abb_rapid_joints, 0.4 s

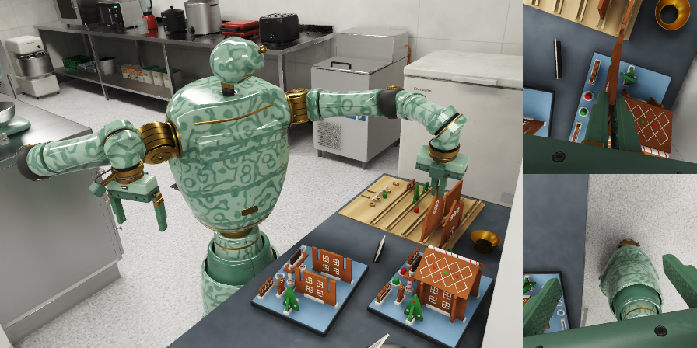R joints 152 80 -117 126 158 -131 144, 361 -361 322, 0 0 -100, -76 -65 0, 110. L joints 110 38 -91 63 143 -139 13, 591 355 271, -15 16 -98, 89 45 -6, 5. Torso joints 258. Base. Camera 1267 -449 871, -81 37 -47, 45 89 -9
T_ROB_R: MoveAbsJ [152.0,79.7,-116.7,126.1,158.4,-130.9,143.9], vmax, fine, tool0;
T_ROB_R: g_MoveTo 110.0;
T_ROB_L: MoveAbsJ [110.0,38.4,-91.1,62.5,142.5,-139.4,12.9], vmax, fine, tool0;
T_ROB_L: g_MoveTo 5.1;
Set_torso [258.1];
Set_base [0.0,0.0,0.0];

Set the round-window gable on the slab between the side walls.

T_ROB_L: MoveAbsJ [112.1,26.8,-96.0,61.9,149.0,-137.4,24.0], vmax, fine, tool0;
T_ROB_L: g_MoveTo 5.6;
Set_base [0.1,-0.1,0.0];
